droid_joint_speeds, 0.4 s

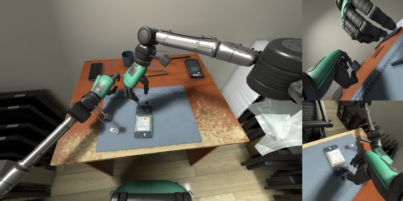R joints 93 13 -92 71 111 -78 -67, 479 43 858, 3 -20 -98, -54 82 -19, 31, tips 15 24 125, 21 69 126, 4 70 125, -12 69 121, -27 71 109. L joints 10 39 -23 106 -14 -4 41, 578 161 825, 74 -24 -63, -53 37 -76, 10, tips 17 -29 107, 18 -65 108, 7 -44 74, -10 -41 65, -21 -40 59. Torso joints 217. Base. Head 0 44. Camera 149 0 1258, 60 0 -80, 0 -100 0

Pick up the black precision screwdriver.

[0.19, 0.64, -0.23, 0.91, -0.53, 0.80, 2.09, 0.67, 0.000, 0.000, 0.000, 0.000, 0.000, 0.000, 0.000, 0.000, 0.000, 0.000, 0.000, 0.000, 0.000, 0.000, 0.000, 0.00, 0.00, 0.00, -0.01, 0.00, 0.00, 0.00, 0.89, 0.000, 0.000, 0.000, 0.000, 0.000, 0.000, 0.000, 0.000, 0.000, 0.000, 0.000, 0.000, 0.000, 0.000, 0.000, 0.001, 0.000, 0.000, 0.000, 0.00, 0.00]
